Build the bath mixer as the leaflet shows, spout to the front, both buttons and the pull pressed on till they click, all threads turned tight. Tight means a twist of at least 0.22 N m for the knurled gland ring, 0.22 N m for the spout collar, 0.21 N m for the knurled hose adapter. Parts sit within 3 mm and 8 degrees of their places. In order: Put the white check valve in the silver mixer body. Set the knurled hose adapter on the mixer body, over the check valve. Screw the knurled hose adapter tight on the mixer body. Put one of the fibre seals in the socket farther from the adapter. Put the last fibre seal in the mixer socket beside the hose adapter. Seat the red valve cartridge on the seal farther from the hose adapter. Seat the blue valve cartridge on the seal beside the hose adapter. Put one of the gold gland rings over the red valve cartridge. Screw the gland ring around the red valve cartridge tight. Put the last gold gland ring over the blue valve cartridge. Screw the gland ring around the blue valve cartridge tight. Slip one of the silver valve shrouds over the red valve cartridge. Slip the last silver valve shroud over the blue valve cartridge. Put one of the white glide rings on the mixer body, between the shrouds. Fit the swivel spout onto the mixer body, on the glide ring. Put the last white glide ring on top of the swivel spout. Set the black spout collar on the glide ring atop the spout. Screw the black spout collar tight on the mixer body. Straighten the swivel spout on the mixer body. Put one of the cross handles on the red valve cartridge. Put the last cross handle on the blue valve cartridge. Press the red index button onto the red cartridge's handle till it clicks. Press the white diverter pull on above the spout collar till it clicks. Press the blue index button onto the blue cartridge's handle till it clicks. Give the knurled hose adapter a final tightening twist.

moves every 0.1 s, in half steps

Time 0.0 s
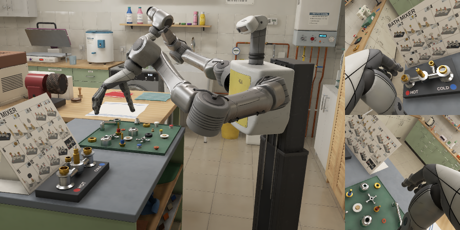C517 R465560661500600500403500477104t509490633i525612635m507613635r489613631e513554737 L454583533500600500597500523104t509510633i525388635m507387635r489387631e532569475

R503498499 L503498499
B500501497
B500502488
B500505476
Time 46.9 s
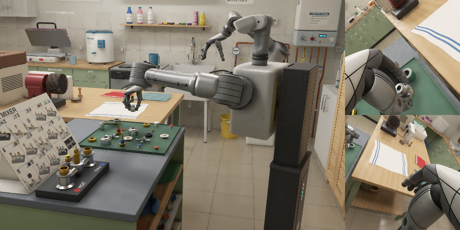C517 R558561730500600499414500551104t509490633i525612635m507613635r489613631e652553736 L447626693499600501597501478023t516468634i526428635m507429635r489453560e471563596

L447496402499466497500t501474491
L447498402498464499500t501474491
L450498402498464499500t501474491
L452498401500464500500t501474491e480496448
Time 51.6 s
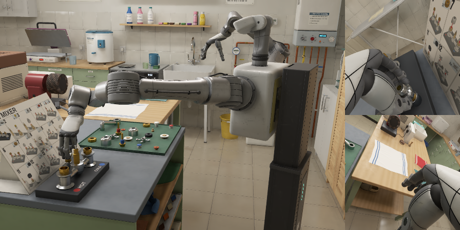C517 R558561730500600499414500551104t509490633i525612635m507613635r489613631e653553736 L405632545497600497500503600023t516468634i526429635m507429635r489453560e467560511

Lt497475491
Lt497475491
L501500498500524500500t499467486i498518494m500516493
L501500498500568500500t499465486m499517493
L502500497500600500500t499465485e540478431
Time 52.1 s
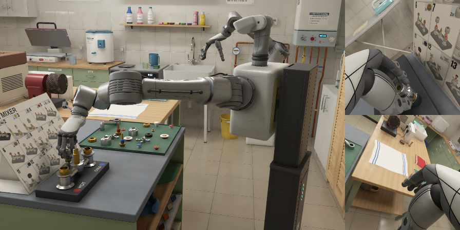C517 R558561730500600499414501551104t509490633i525612635m507613635r489613631e652553736 L405632545496600498532503595022t516468634i527429635m506429635r489453560e469559506

L502500497502610501500t499465485i497518494
L502500497502612501500t499465485
L502500497502612501500t499465485
L502500497502612501500t499465485
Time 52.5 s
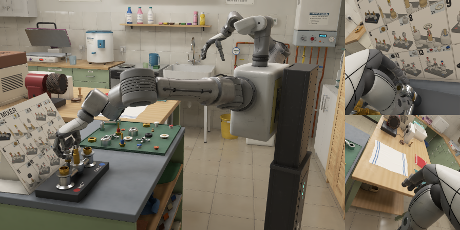C517 R558561730500600499414500551104t509490633i525612635m507613635r489613631e653553736 L406632545497600501591503541022t516468634i527430635m506429635r489453560e481555489

L500500496502612501500t499465485e560476440
L499500497502606501500t498465485
L501500498502594501500t498465485
L501500498502586501500t498465485
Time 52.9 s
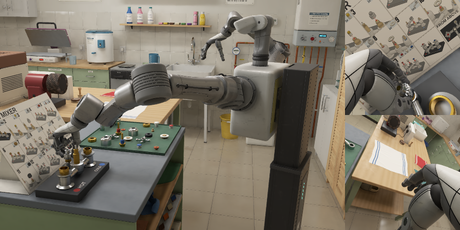C517 R558561730500600499414500551104t509490633i525612635m507613635r489613631e653553736 L406632545499600503595502469022t516468634i527430635m505429635r489453560e491550479

L499500497502576501500t498465485
L499500497502564501500t498465485
L499500497502556501500t498465485
L498500499500556500500t498465485
